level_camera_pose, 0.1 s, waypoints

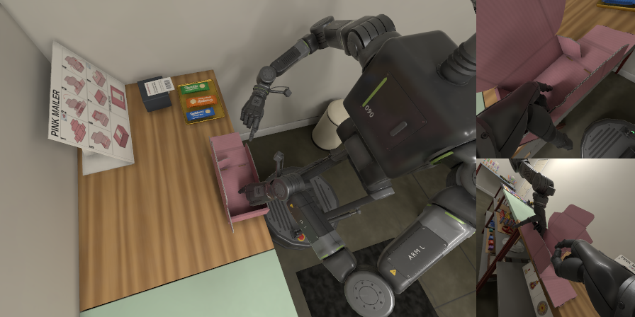R 97 793 505, -19 85 -50, -29 -53 -79, 0, tips 33 78 94, 29 110 121, 6 41 64, -10 37 59, -22 37 54. L 124 842 267, 23 96 18, 97 -23 2, 77, tips 15 12 123, 19 -116 119, 7 -44 74, -10 -40 66, -22 -39 60. Base. Camera 1665, 5 90 43, 100 -6 0
R524698376481585450471447421000t500500500i500500500m500500500r500500500l500500500 L531711317523596518597477502077t500500500i500500500m500500500r500500500l500500500 B500500500

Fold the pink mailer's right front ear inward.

R529708377482585450471447420000t500501500i500501500 L532713317529594518595470502062t500499500i498515506r500499500
